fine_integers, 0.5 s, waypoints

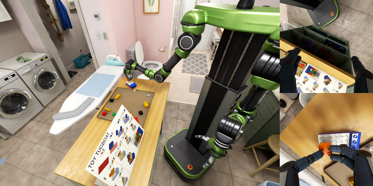R 293 -787 70, 1 -3 -100, -11 99 -3, 14, tips 0 -16 129, 12 16 131, -12 16 131. L 360 210 164, 4 -40 -92, 56 77 -31, 126, tips 0 75 145, 12 -74 147, -12 -74 147. Base. Camera 787 325 880, -37 -66 -65, -84 54 -6
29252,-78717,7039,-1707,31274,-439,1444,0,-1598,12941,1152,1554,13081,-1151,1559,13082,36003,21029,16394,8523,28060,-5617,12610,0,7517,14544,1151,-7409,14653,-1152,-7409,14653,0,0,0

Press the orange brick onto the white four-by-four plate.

29021,-78952,5891,-1657,31308,-523,0,0,-798,12541,1151,954,12781,-1151,858,12783,36004,21048,16381,8521,28063,-5623,12610,0,7519,14542,1152,-7410,14652,-1151,-7410,14652,2,4,1
